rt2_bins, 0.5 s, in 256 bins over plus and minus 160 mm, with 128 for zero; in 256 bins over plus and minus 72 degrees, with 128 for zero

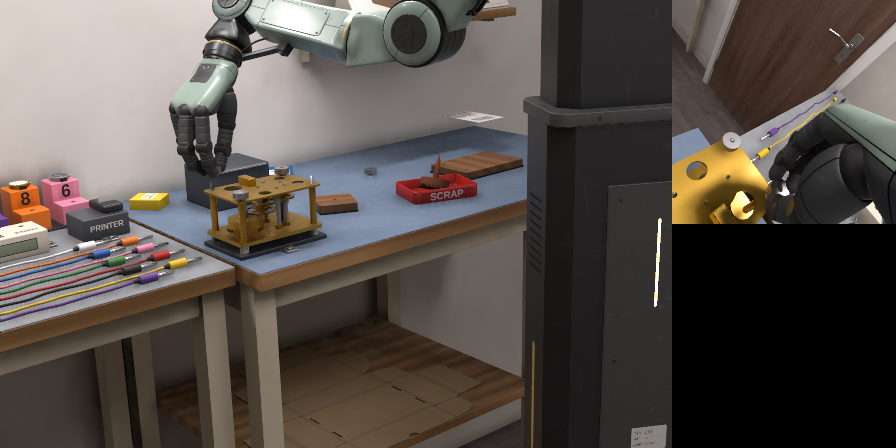R 353 499 136, 0 -1 -100, -76 65 -1, 12, tips 20 41 148, 31 73 150, 7 71 150, -13 51 67. Base. Camera -1269 537 510, 95 -14 -29, -15 -99 -4

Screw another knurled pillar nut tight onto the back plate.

0 126 130 125 128 128 129 254 128 128 128 128 128 128 128 128 128 128 128 128 128 128 128
